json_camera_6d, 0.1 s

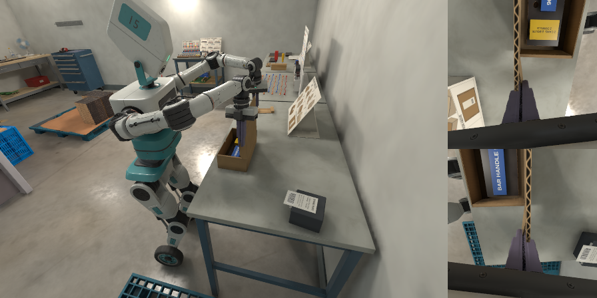R 79 -26 913, 4 90 44, 89 17 -43, 2. L 188 -231 1199, 12 74 66, -99 2 17, 2. Base. Camera 699, -6 -82 -57
{"right": {"position": [0.079, -0.026, 0.913], "rotation": [0.461, -0.410, 0.787, 0.887, 0.171, -0.430], "gripper": 0.002}, "left": {"position": [0.188, -0.231, 1.199], "rotation": [-0.113, 0.668, -0.735, -0.986, 0.017, 0.167], "gripper": 0.002}, "base": [0.000, 0.000, 0.000]}

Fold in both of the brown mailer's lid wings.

{"right": {"position": [0.071, -0.028, 0.918], "rotation": [0.594, -0.383, 0.708, 0.804, 0.243, -0.543], "gripper": 0.000}, "left": {"position": [0.179, -0.230, 1.199], "rotation": [0.042, 0.658, -0.752, -0.993, 0.109, 0.040], "gripper": 0.000}, "base": [0.000, 0.000, 0.000]}
